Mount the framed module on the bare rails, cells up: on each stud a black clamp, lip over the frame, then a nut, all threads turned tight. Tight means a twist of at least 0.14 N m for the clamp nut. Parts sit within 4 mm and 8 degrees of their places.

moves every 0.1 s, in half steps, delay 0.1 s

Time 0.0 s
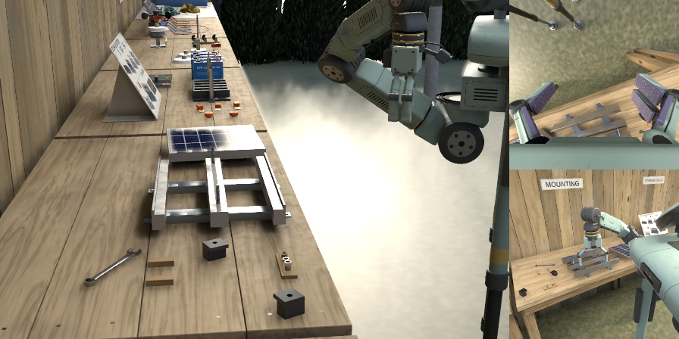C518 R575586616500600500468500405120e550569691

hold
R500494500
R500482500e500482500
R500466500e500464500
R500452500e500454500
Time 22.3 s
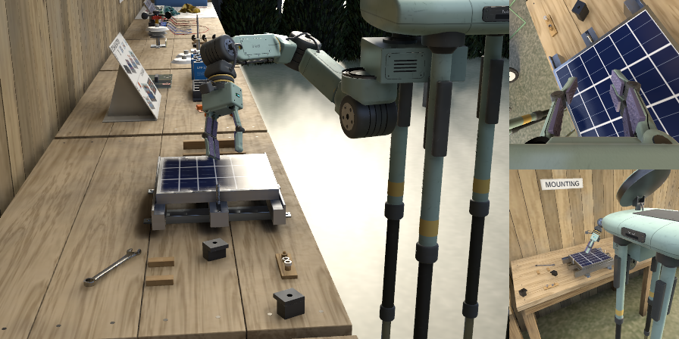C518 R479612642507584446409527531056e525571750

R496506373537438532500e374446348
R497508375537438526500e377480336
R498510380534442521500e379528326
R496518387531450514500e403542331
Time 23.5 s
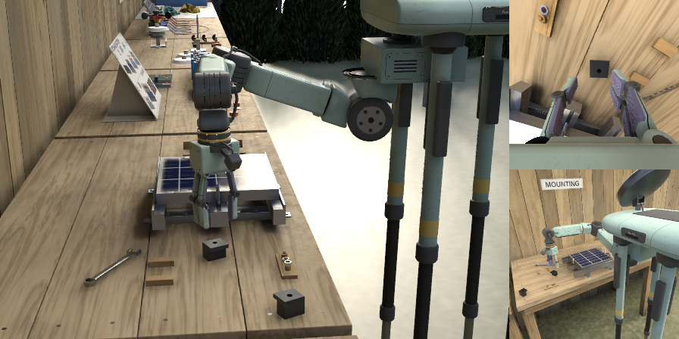C518 R478627576501600501415501447056e480571666

hold
hold
R500504502500500500496
R500508502
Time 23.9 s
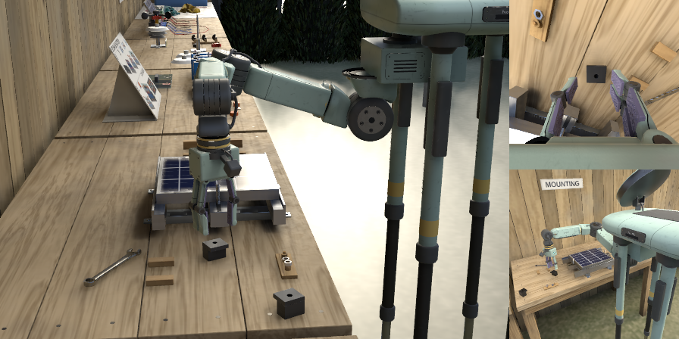C518 R477628574501600500415501448056e480571664

R498514501
R496518501500502502500
R496524499
R498528500498502500500
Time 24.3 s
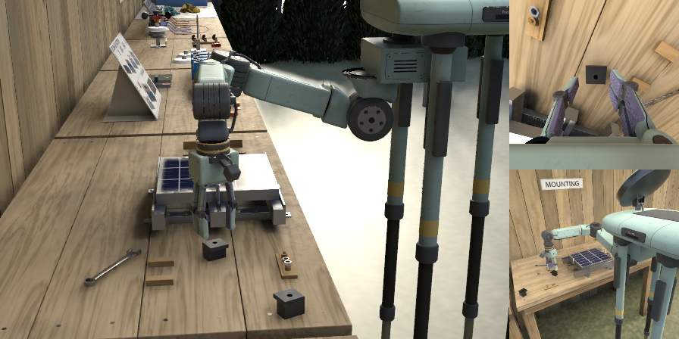C518 R477631574500600501415500448052e480573665

R498528501
R496522501
R498514500
R500508500500502502500
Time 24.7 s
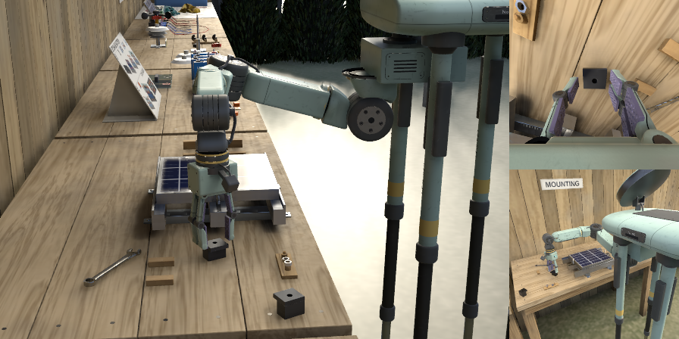C518 R476636575500600500414500449052e479575665

R500504500
R500502500500500500500
hold
R500500500500500500460
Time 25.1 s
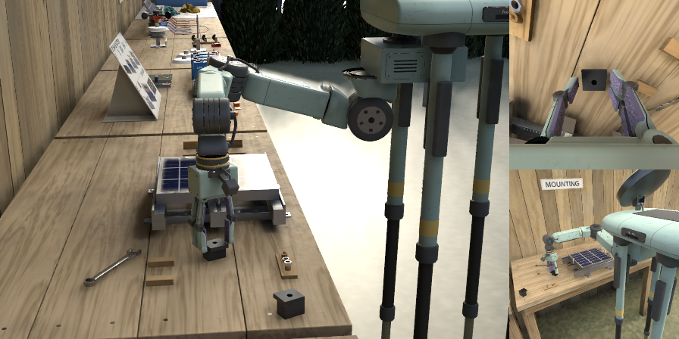C518 R476638574500600500414499449052e479576665

R500500500500500500460
R500500500500500500460
R500500500500500500460
R500500500500500500460
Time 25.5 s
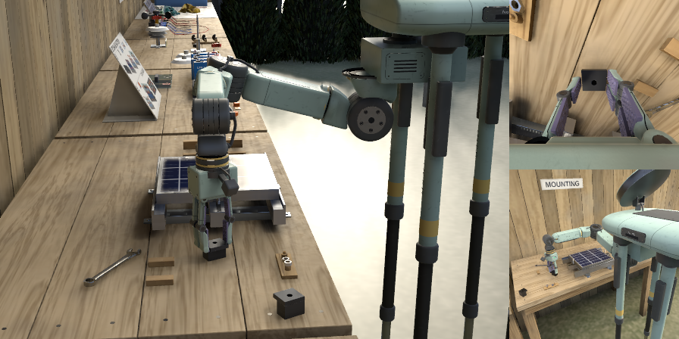C518 R476638574500600500414500449040e479576665

hold
hold
hold
hold
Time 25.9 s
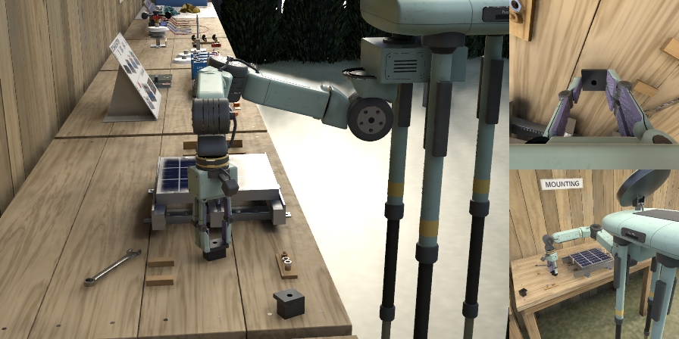C518 R476638574500600500414500449040e479576665

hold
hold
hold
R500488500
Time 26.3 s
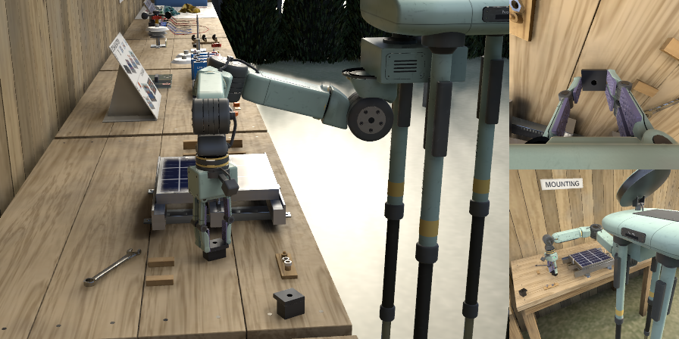C518 R476638574500600500414500449039e479576665

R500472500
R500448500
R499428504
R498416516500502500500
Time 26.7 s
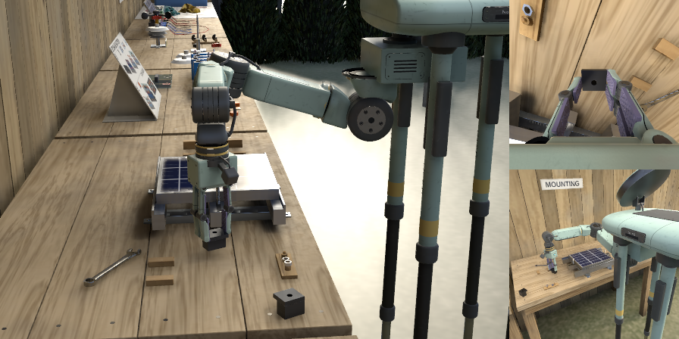C518 R476630575500600499414499449040e479573665

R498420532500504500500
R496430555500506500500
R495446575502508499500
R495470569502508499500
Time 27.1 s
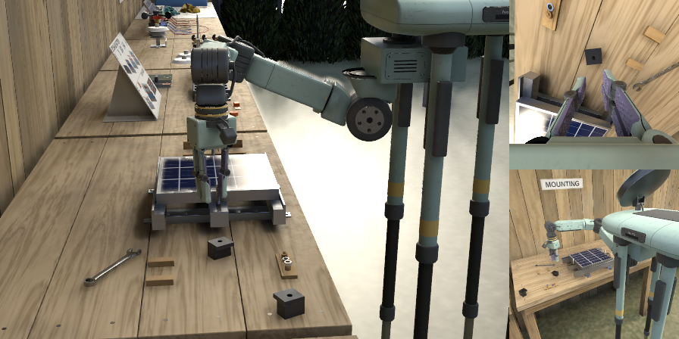C518 R475614583499600499412499452023e482565672

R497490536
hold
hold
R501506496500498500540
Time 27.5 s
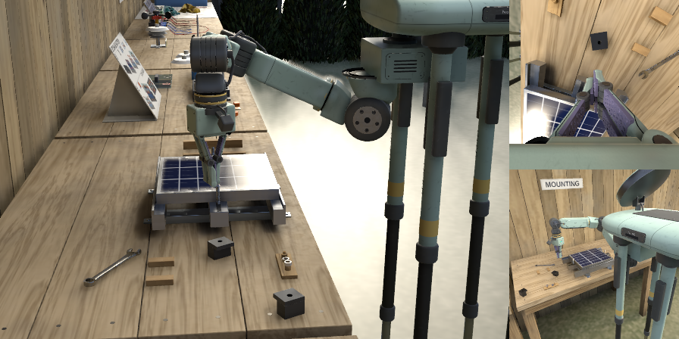C518 R475611590500600500411500455000e483563680

R502512490500498500540
R505524479500494500540
R508536469500492500540
R510548461500490500540
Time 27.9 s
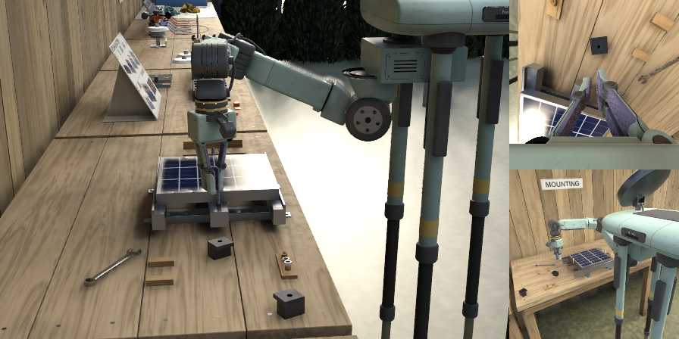C518 R476615587500600500412500452013e482564678

R511554455500488500539
R510552459500488500500
R509542465500490500500
R506528475500492500500
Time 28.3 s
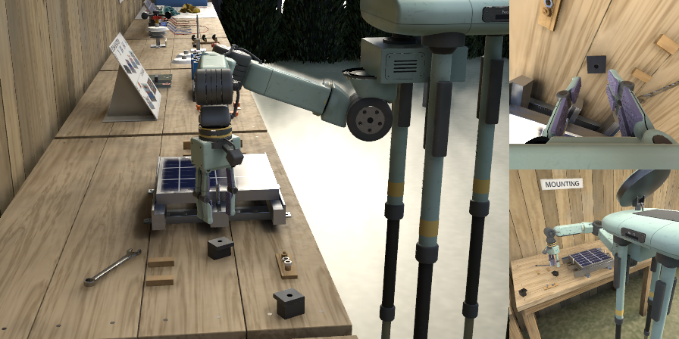C518 R478626579500600500417500445049e480570669

R504518485
hold
hold
hold
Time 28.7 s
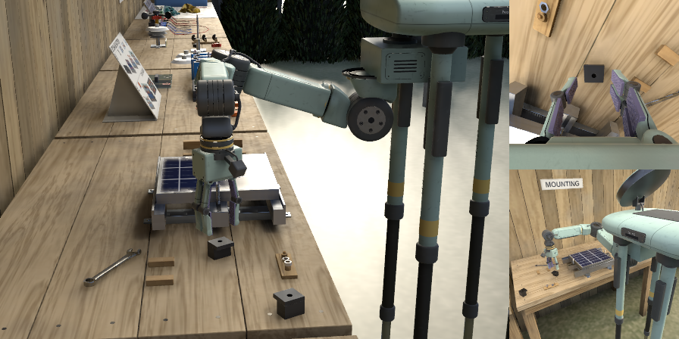C518 R478629576500600501418501443057e480572666

R500504500498498500495
R500510500
R500518500
R500526500
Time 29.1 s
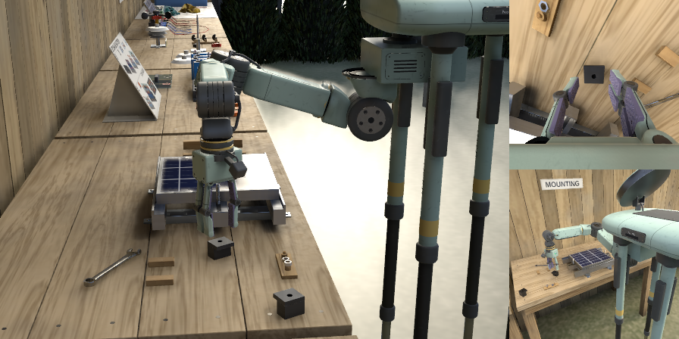C518 R479630576500600500419500442052e479572666

R500530500
R500530500
R500522500
R502512500
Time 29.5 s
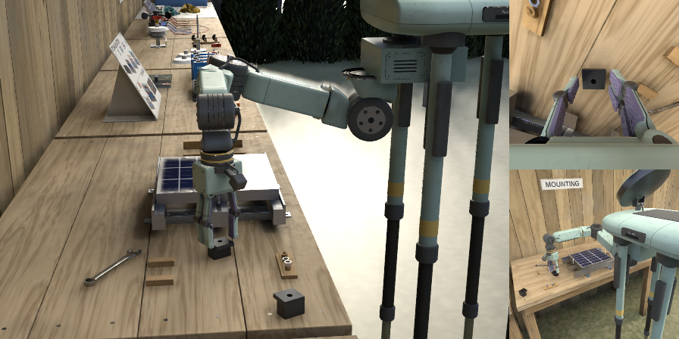C518 R478636576500600500419500442052e479575666

hold
R500502500
R498500500500500502460
R500500500500500502460
R500500502500500500460
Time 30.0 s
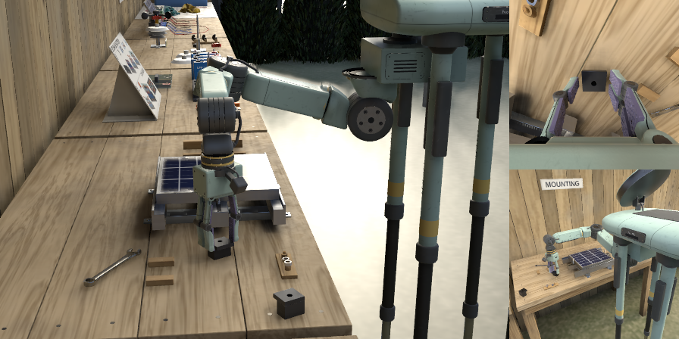C518 R479637576500600500419500442052e478576666

hold
hold
hold
R500500500500500500460
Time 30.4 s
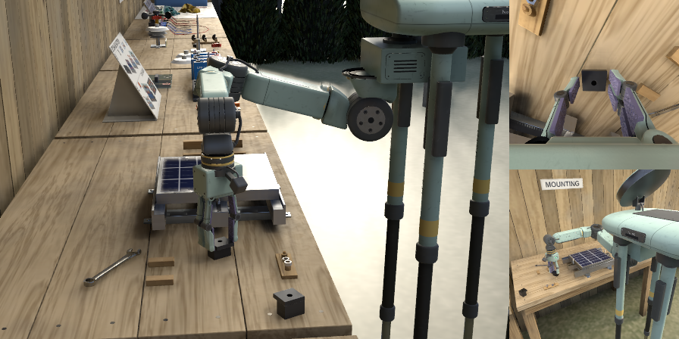C518 R479637576500600500419500442047e478576667

R500500500500500500460
hold
hold
hold
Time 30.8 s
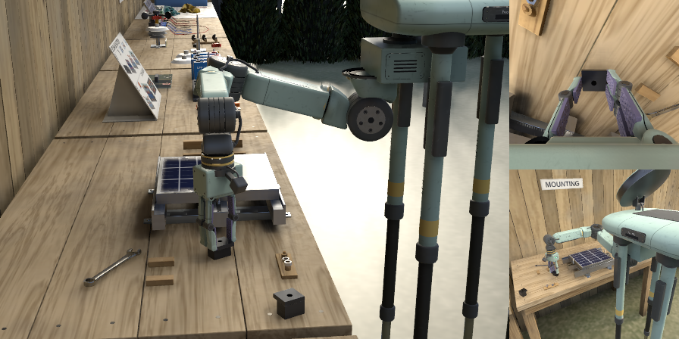C518 R479637576500600500419500442040e478576667

hold
hold
hold
R500490500
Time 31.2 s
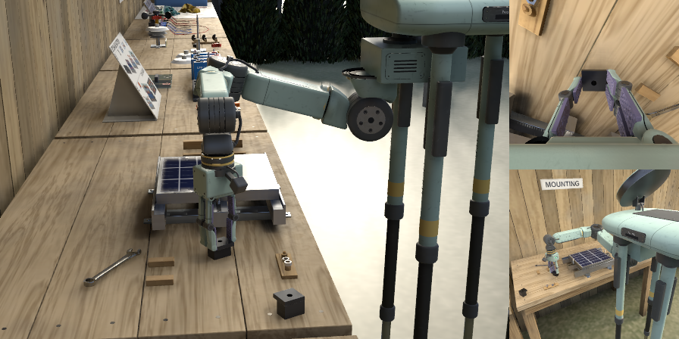C518 R479637576500600500419500442040e478576667

R500474500
R500448500
R500428502
R498416514500502500500
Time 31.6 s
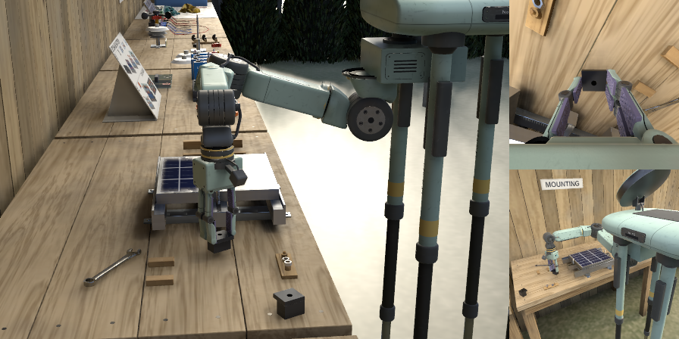C518 R479632576500600499419500442040e479573667

R498418531500504500500
R495428552500508500500
R494444573500510500500
R490466596500512498500
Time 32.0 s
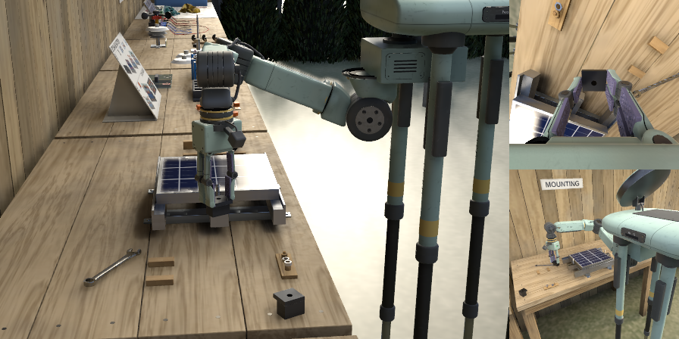C518 R478615582500600499417499444040e482565673

R489480617502514499500
R487488629502518499500
R488492635502518499500
R487496639500518498500
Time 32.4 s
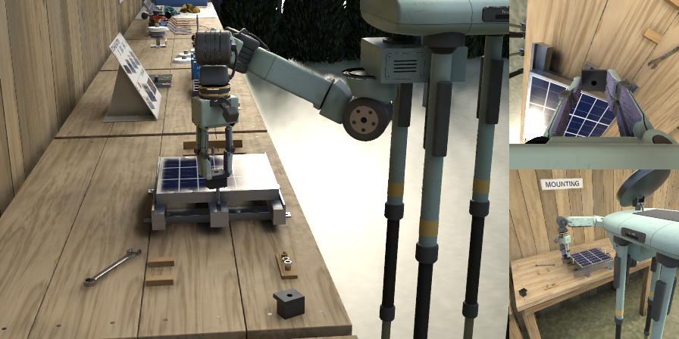C518 R476609606499600499411499454040e486563695

R487496637500518498500
R487496639502518499500
R487496639502518499500
R487496639502518499500
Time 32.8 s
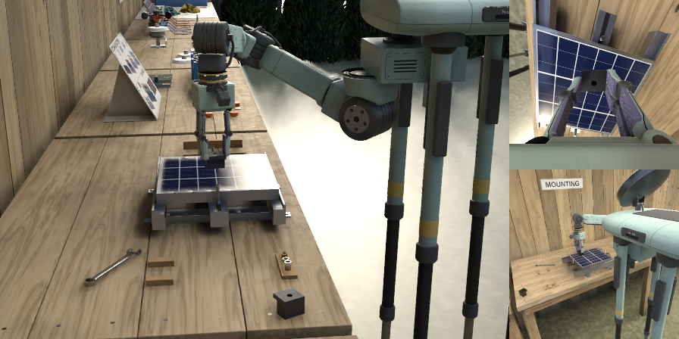C518 R473608635500600499406499466040e496565721

R487496639502518500500
R485496637502518500500
R486496635502518499500e587506570
R489500617502516499500e585488553
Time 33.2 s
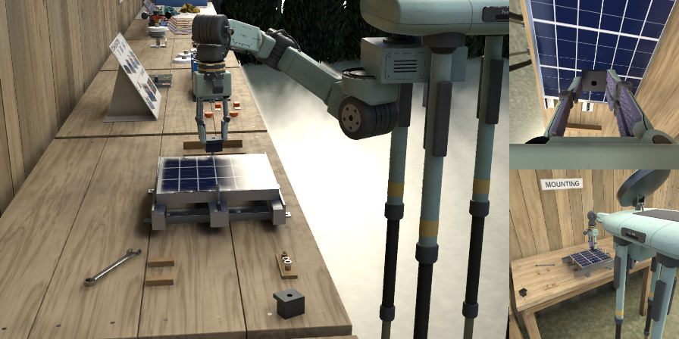C518 R471607665499600499402499479040e513571742

R492504597502512500500e571492539
R493508568500508500500
R495512544500506500500
R497510518
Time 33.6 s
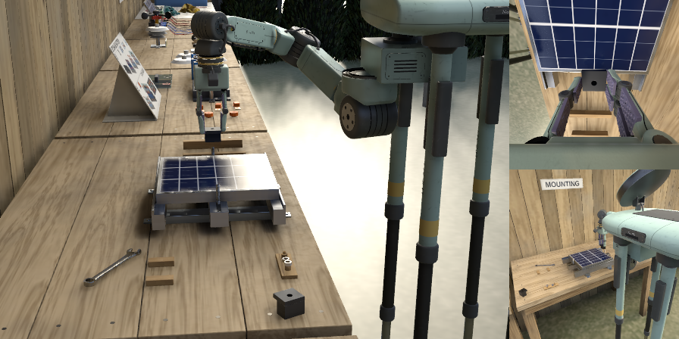C518 R469608686500600499401500488040e528570751

R499508506
hold
hold
hold
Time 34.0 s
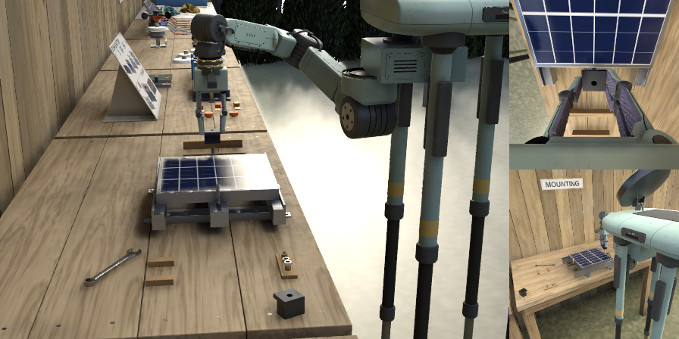C518 R469610688500600500401500489040e529572752

hold
R502504500
R502508500
R501512502
R501514502
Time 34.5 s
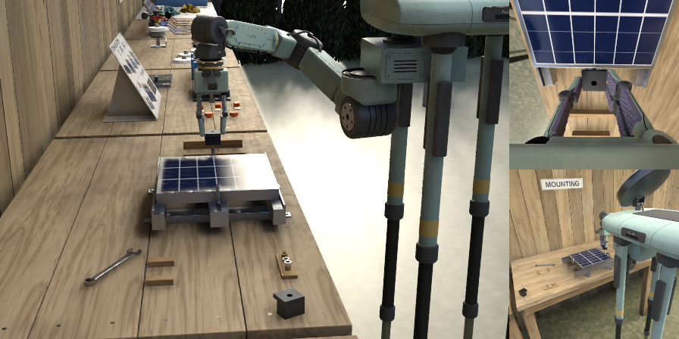C518 R469611688500600500401500489040e529572752

R500516502
R500510500
R500506500
hold
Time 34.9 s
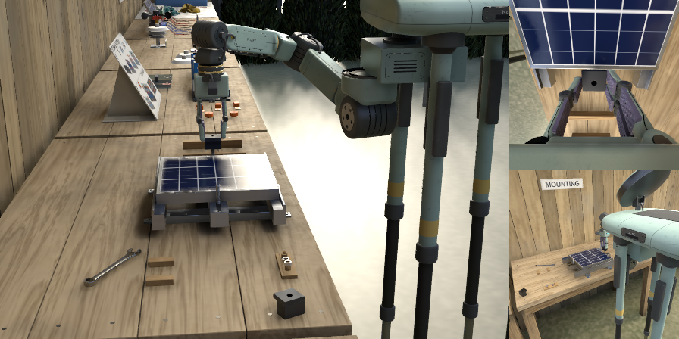C518 R469614689500600500401500489040e529574753

hold
R500500500
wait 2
R500502500
R500506500
R500514500
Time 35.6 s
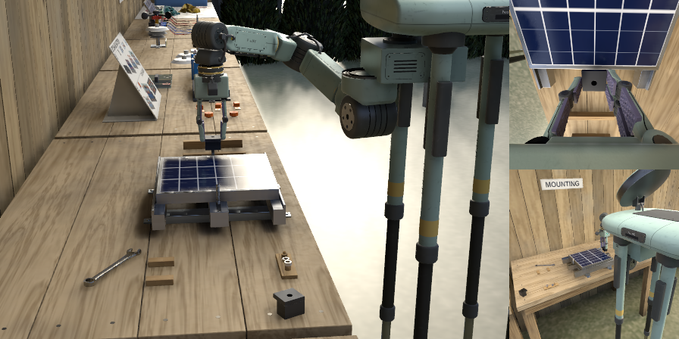C518 R469614689500600500401500489040e529574753

R502520500
R502526500
R500528500
R500526498500500498500
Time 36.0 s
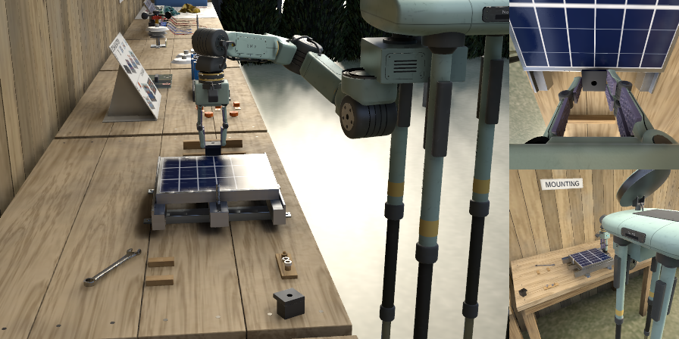C518 R469619689499600500401499489040e530576754

R500522500
R500516500
R500510500500500500510
hold
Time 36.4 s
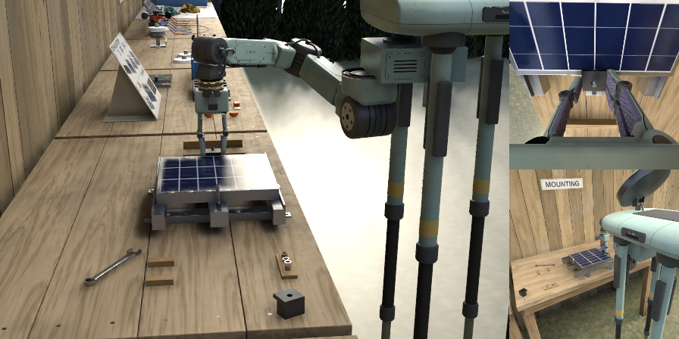C518 R469623689500600500401500489040e529578754

hold
hold
hold
hold
R500492500
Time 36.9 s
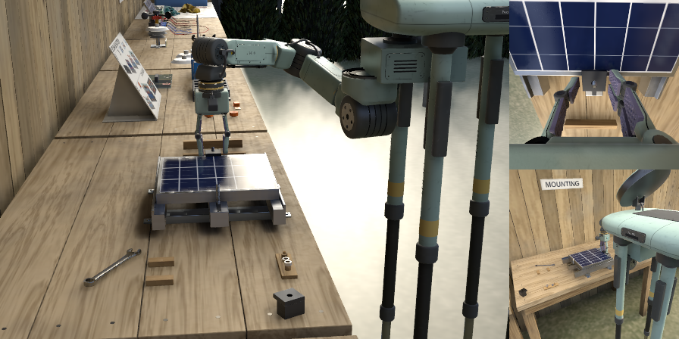C518 R469624689500600500401500489050e529578754

R500482498
R505472487500498500500
R507464471500496500506
R514464446500492500500
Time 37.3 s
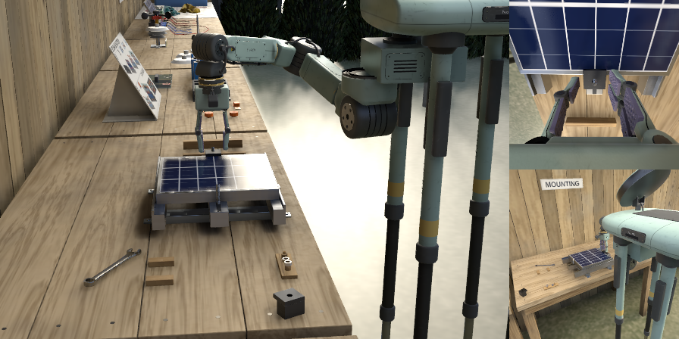C518 R469620688500600500401500489050e529576753

R520470423500490500500
R526482399500486500500
R530492382498484500500
R532498376498482500500
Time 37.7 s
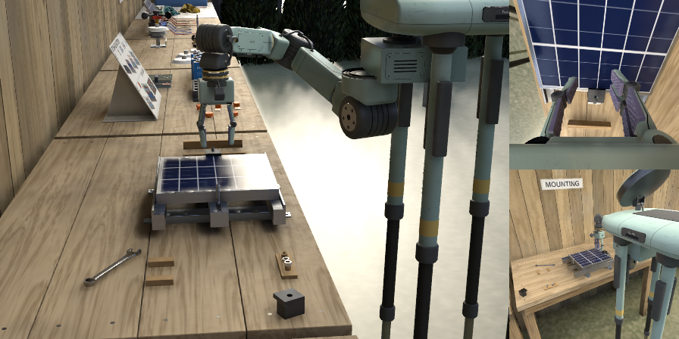C518 R473614672500600501402500481056e520570747

R533500372498482500500
R533500370500482500500
R535498371500482500500e415496404
R532498374498484500500e419506397
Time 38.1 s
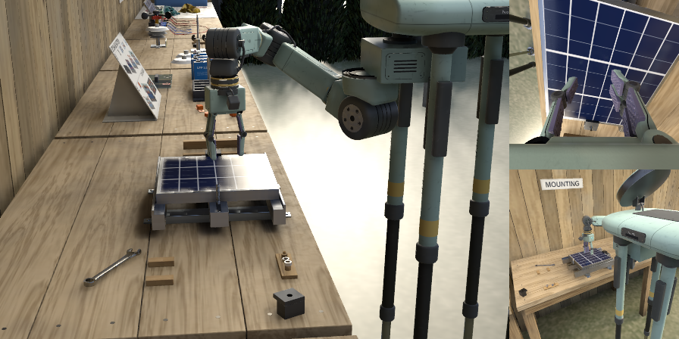C518 R480614645500600501405500469056e504564730

R532500374498484500500e435494390
R532500374498484500500e443498384
R531500378498484500500e444518380
R532504376498486500500e455514377
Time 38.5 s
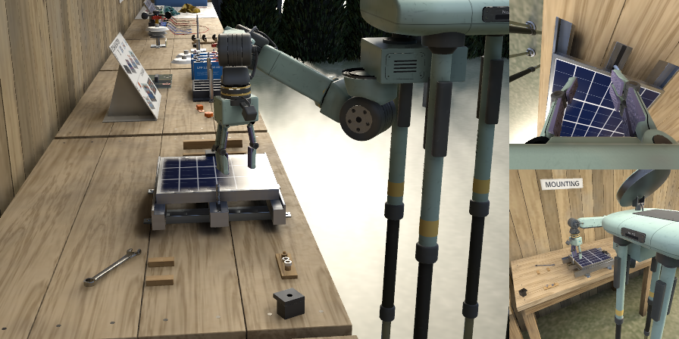C518 R487613618500600501410500457056e489564707

R531508380498488500500e473502381
R530510384498490501500
R526512391498494501500
R525516395
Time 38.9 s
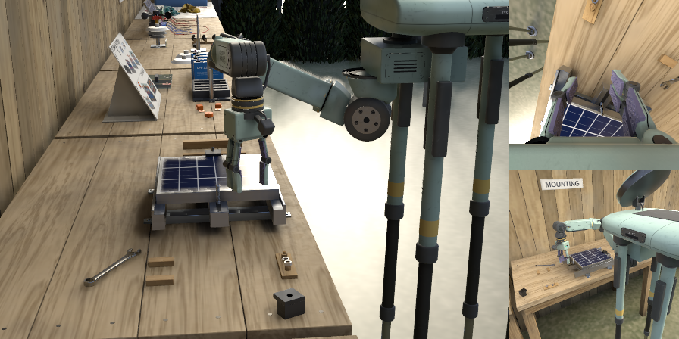C518 R494615592501600501414501449056e482565680

R524516399
R524518399
R523520401
R523520401
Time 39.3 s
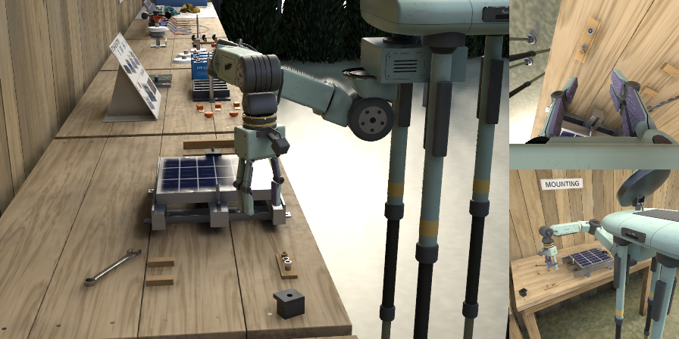C518 R500618569501600501415501448056e483566658

R523520401
R523520401
R522520400
R522520398
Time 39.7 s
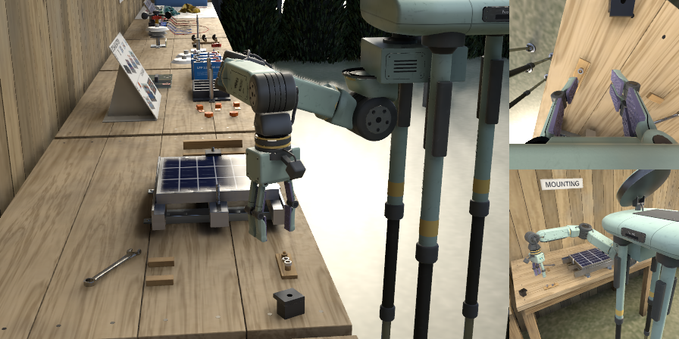C518 R505622548501600501415501448056e489569636

R523520403
R519516412
R515514425
R509510449
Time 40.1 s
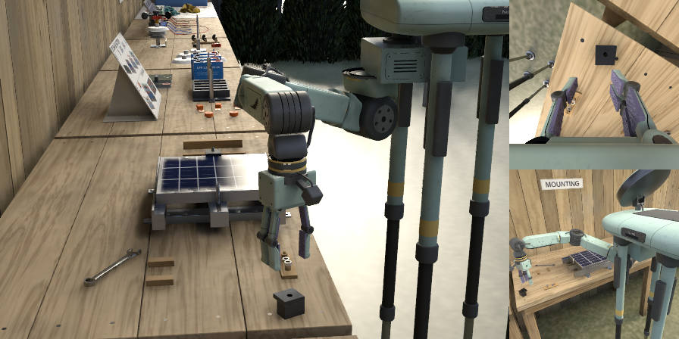C518 R511626527501600501415501448056e501574616

R504506470
R497504487
R497502495500498502500
hold
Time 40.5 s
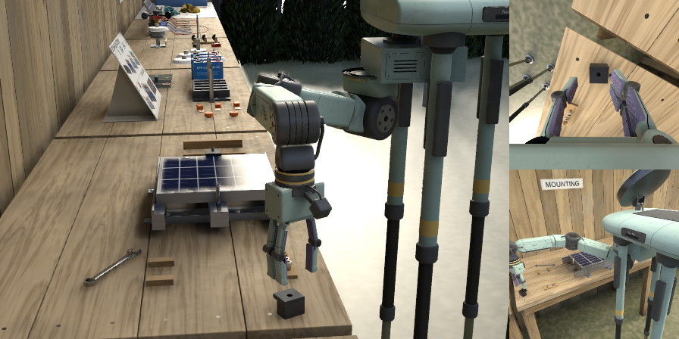C518 R513628520501600500415501448056e507576609

hold
hold
hold
R496506499500502500500
R495514497498502500496
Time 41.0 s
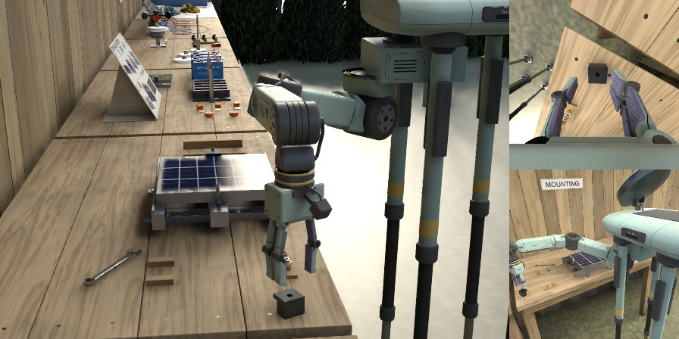C518 R512628519500600500415500447056e507576609

R493524496498502500500
R491532496
R493534496500502500500
R496532499
